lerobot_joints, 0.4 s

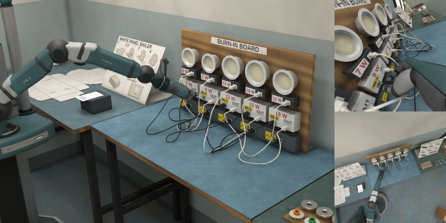R joints -53 46 71 7 88, 519 664 140, -8 88 -46, 95 -7 -31, 3, tips 15 35 124, 16 60 125, 7 45 63. Torso joints 473. Base. Camera 1732 -695 802, -66 65 -38, 72 70 -5
{"j1.pos": -52.9, "j2.pos": 46.0, "j3.pos": 70.8, "j4.pos": 6.6, "j5.pos": 88.0, "grip.pos": 3, "thumb_x.pos": 15.3, "thumb_y.pos": 34.8, "thumb_z.pos": 124.2, "index_x.pos": 15.6, "index_y.pos": 60.1, "index_z.pos": 125.1, "middle_x.pos": 6.8, "middle_y.pos": 45.2, "middle_z.pos": 62.8, "t1.pos": 473.3, "forward.pos": 0.0, "left.pos": 0.0, "turn_left.pos": 0.0}

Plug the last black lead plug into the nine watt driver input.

{"j1.pos": -53.2, "j2.pos": 51.5, "j3.pos": 65.7, "j4.pos": 6.2, "j5.pos": 88.2, "grip.pos": 0, "thumb_x.pos": 15.3, "thumb_y.pos": 42.8, "thumb_z.pos": 122.2, "index_x.pos": 16.6, "index_y.pos": 52.2, "index_z.pos": 123.2, "middle_x.pos": 6.8, "middle_y.pos": 45.2, "middle_z.pos": 62.8, "t1.pos": 473.4, "forward.pos": -0.1, "left.pos": 0.0, "turn_left.pos": 0.0}
